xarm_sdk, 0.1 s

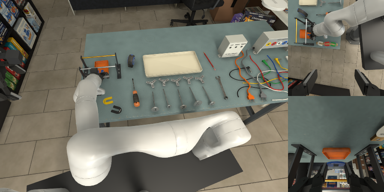R 620 54 67, 78 -16 -60, 20 98 0, 42. L 378 260 385, 10 -13 -99, -99 12 -11, 85. Camera 8 -21 750, 48 -16 -86, -32 -95 0
right.set_servo_cartesian([620.4, 53.6, 67.5, -179.9, 53.2, 168.6])
right.set_gripper_position(418)
left.set_servo_cartesian([378.0, 259.6, 385.1, -173.5, -6.6, -97.8])
left.set_gripper_position(850)

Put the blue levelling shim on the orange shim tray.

right.set_servo_cartesian([626.5, 52.6, 64.5, -180.1, 53.1, 168.4])
right.set_gripper_position(320)
left.set_servo_cartesian([378.0, 259.5, 385.1, -173.5, -6.6, -97.8])
